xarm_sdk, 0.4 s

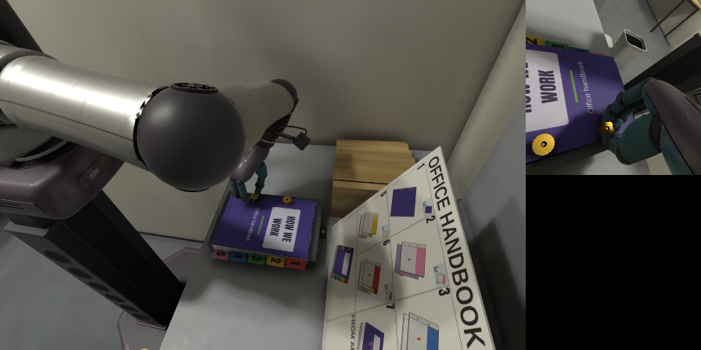R 346 134 61, -1 -1 -100, -65 -76 1, 9, tips 13 33 123, 24 59 126, 7 55 124, -10 42 56, -22 42 51. Base. Camera 535 -267 586, -25 64 -72, 97 22 -13
arm.set_servo_cartesian([346.0, 133.9, 61.4, 179.4, 0.2, -40.6])
arm.set_gripper_position(77)
arm.move_thumb(12.9, 33.2, 123.1)
arm.move_index(24.5, 58.7, 125.6)
arm.move_middle(6.9, 55.2, 124.4)
arm.move_ring(-10.0, 42.2, 56.1)
arm.move_little(-21.8, 41.7, 50.7)
base.move(0.0, 0.0, 0.0)

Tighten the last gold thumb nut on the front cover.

arm.set_servo_cartesian([348.5, 133.0, 61.8, 180.0, -0.1, -42.1])
arm.set_gripper_position(0)
arm.move_thumb(22.2, 60.4, 111.2)
arm.move_index(20.4, 40.7, 118.6)
arm.move_middle(5.4, 42.0, 117.2)
arm.move_ring(-10.0, 43.2, 56.1)
arm.move_little(-21.5, 41.7, 50.5)
